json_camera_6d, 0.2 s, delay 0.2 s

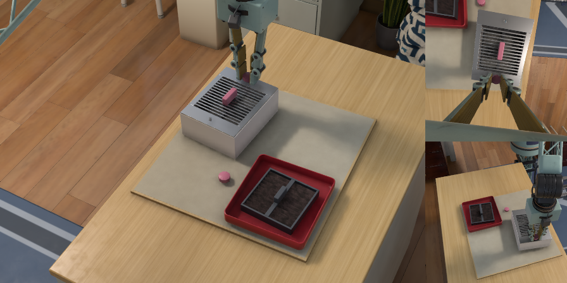R 88 -173 1648, 5 69 72, -83 -38 41, 26. Camera 2001, -5 -69 -73
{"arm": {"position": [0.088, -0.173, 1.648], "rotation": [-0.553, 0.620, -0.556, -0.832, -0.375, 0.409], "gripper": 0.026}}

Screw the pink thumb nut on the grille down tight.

{"arm": {"position": [0.088, -0.174, 1.648], "rotation": [-0.483, 0.650, -0.587, -0.874, -0.321, 0.363], "gripper": 0.041}}
